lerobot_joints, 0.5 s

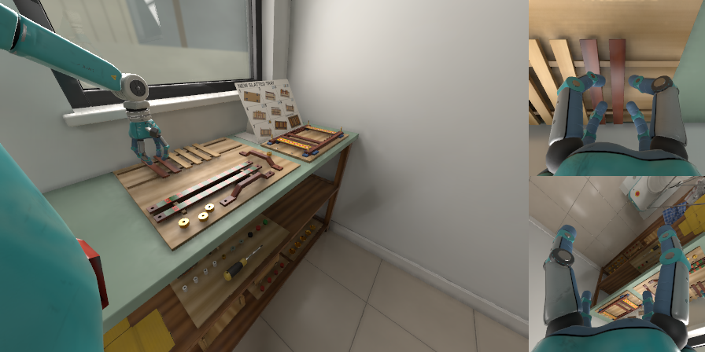R joints 92 30 -51 85 94 -113 -14, 444 -61 394, 0 0 -100, 0 100 0, 126, tips 0 -73 123, 72 0 123, 0 72 123, -72 0 123. L joints 13 91 -46 72 -77 59 -153, 296 700 68, -1 0 -100, -70 -71 1, 46, tips 0 30 123, 30 0 123, 0 -30 123, -30 0 123. Torso joints 535. Base. Head 42 32. Camera 143 60 331, 63 57 -53, 67 -74 0
{"right_j1.pos": 92.5, "right_j2.pos": 29.7, "right_j3.pos": -51.1, "right_j4.pos": 85.1, "right_j5.pos": 94.2, "right_j6.pos": -112.8, "right_j7.pos": -14.2, "right_grip.pos": 100, "right_thumb_x.pos": 0.0, "right_thumb_y.pos": -72.6, "right_thumb_z.pos": 123.2, "right_index_x.pos": 72.4, "right_index_y.pos": 0.0, "right_index_z.pos": 123.3, "right_middle_x.pos": 0.0, "right_middle_y.pos": 72.4, "right_middle_z.pos": 123.3, "right_ring_x.pos": -72.4, "right_ring_y.pos": 0.0, "right_ring_z.pos": 123.3, "left_j1.pos": 13.0, "left_j2.pos": 91.0, "left_j3.pos": -45.6, "left_j4.pos": 71.8, "left_j5.pos": -77.1, "left_j6.pos": 59.4, "left_j7.pos": -153.4, "left_grip.pos": 37, "left_thumb_x.pos": 0.0, "left_thumb_y.pos": 29.9, "left_thumb_z.pos": 122.8, "left_index_x.pos": 29.8, "left_index_y.pos": 0.0, "left_index_z.pos": 122.8, "left_middle_x.pos": 0.0, "left_middle_y.pos": -29.6, "left_middle_z.pos": 123.2, "left_ring_x.pos": -29.9, "left_ring_y.pos": 0.0, "left_ring_z.pos": 123.1, "t1.pos": 535.0, "forward.pos": 0.0, "left.pos": 0.0, "turn_left.pos": 0.0, "pan.pos": 41.9, "tilt.pos": 31.9}

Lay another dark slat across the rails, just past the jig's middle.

{"right_j1.pos": 92.5, "right_j2.pos": 29.7, "right_j3.pos": -51.2, "right_j4.pos": 85.1, "right_j5.pos": 94.2, "right_j6.pos": -112.8, "right_j7.pos": -14.2, "right_grip.pos": 100, "right_thumb_x.pos": 0.0, "right_thumb_y.pos": -72.5, "right_thumb_z.pos": 123.2, "right_index_x.pos": 72.3, "right_index_y.pos": 0.0, "right_index_z.pos": 123.3, "right_middle_x.pos": 0.0, "right_middle_y.pos": 72.3, "right_middle_z.pos": 123.3, "right_ring_x.pos": -72.3, "right_ring_y.pos": 0.0, "right_ring_z.pos": 123.3, "left_j1.pos": 12.9, "left_j2.pos": 89.5, "left_j3.pos": -46.0, "left_j4.pos": 70.2, "left_j5.pos": -77.6, "left_j6.pos": 58.8, "left_j7.pos": -154.1, "left_grip.pos": 37, "left_thumb_x.pos": 0.0, "left_thumb_y.pos": 30.3, "left_thumb_z.pos": 123.1, "left_index_x.pos": 29.8, "left_index_y.pos": 0.0, "left_index_z.pos": 123.1, "left_middle_x.pos": 0.0, "left_middle_y.pos": -30.4, "left_middle_z.pos": 123.2, "left_ring_x.pos": -29.9, "left_ring_y.pos": 0.0, "left_ring_z.pos": 123.2, "t1.pos": 535.0, "forward.pos": -0.1, "left.pos": 0.0, "turn_left.pos": 0.0, "pan.pos": 41.8, "tilt.pos": 31.9}
